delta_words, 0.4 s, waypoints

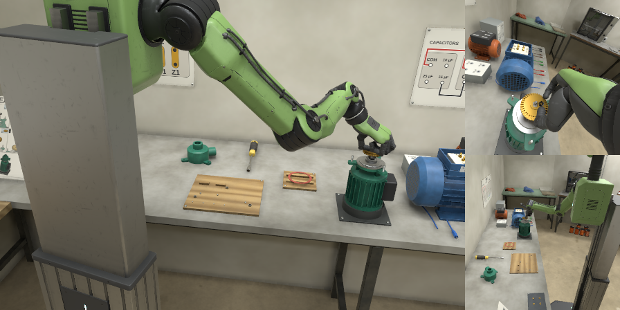R 442 558 1107, 13 96 24, 88 0 -47, 11, tips 17 29 106, 17 65 108, 7 44 74, -10 40 66. Base. Camera 767, 1 46 89, 100 -2 0

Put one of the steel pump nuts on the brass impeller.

R up 1 away 2 tipaway 0 open 1t500500500i500500500m500500499r500501499 B500500500
